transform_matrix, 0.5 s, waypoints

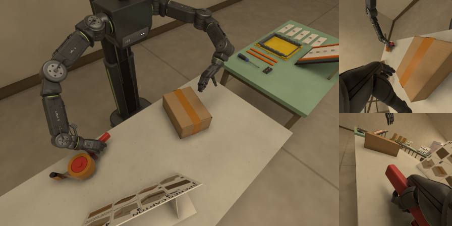R 398 -511 21, -12 34 -93, 81 58 11, 0, tips 17 49 93, 13 60 106, 5 26 77, -8 26 79, -17 27 75. L 635 37 227, 38 -17 -91, 40 91 0, 81, tips 13 11 103, 18 -89 104, 4 -89 105, -11 -90 102, -23 -87 87. Base. Camera 955 -636 893, -40 48 -78, 73 68 4
right matrix: -0.574 0.810 -0.122 0.398 0.742 0.577 0.342 -0.511 0.347 0.106 -0.932 0.021; gripper: 0.000; thumb: 0.017 0.049 0.093; index: 0.013 0.060 0.106; middle: 0.005 0.026 0.077; ring: -0.008 0.026 0.079; little: -0.017 0.027 0.075
left matrix: -0.830 0.405 0.384 0.635 0.367 0.914 -0.170 0.037 -0.420 0.000 -0.908 0.227; gripper: 0.081; thumb: 0.013 0.011 0.103; index: 0.018 -0.089 0.104; middle: 0.004 -0.089 0.105; ring: -0.011 -0.090 0.102; little: -0.023 -0.087 0.087
base: 0.000 0.000 0.000

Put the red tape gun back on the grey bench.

right matrix: -0.575 0.810 -0.118 0.398 0.740 0.576 0.348 -0.510 0.349 0.112 -0.930 0.020; gripper: 0.017; thumb: -0.001 0.020 0.102; index: 0.020 0.061 0.105; middle: 0.005 0.034 0.090; ring: -0.009 0.042 0.095; little: -0.018 0.044 0.086
left matrix: -0.835 0.397 0.381 0.634 0.357 0.918 -0.175 0.037 -0.419 -0.010 -0.908 0.227; thumb: 0.012 0.010 0.104; little: -0.024 -0.088 0.086
